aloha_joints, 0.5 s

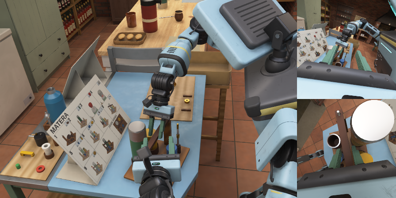R joints 133 21 -116 101 -71 42 -8, 491 19 169, 9 45 -89, 98 -18 0, 32. L joints 43 51 17 117 -49 75 -36, 407 281 384, 20 -98 -7, -98 -21 4, 57. Torso joints 431. Base. Camera 254 812 909, 25 -78 -57, -96 -25 -8
[0.742, 0.891, 0.302, 2.036, -0.863, 1.311, -0.629, 0.52, 2.323, 0.360, -2.020, 1.765, -1.241, 0.731, -0.142, 0.29, 0.431, 0.000, 0.000, 0.000]

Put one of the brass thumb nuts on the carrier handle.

[0.746, 0.893, 0.301, 2.038, -0.863, 1.309, -0.626, 0.52, 2.397, 0.434, -1.984, 1.804, -1.161, 0.803, -0.198, 0.29, 0.430, 0.000, 0.000, 0.000]
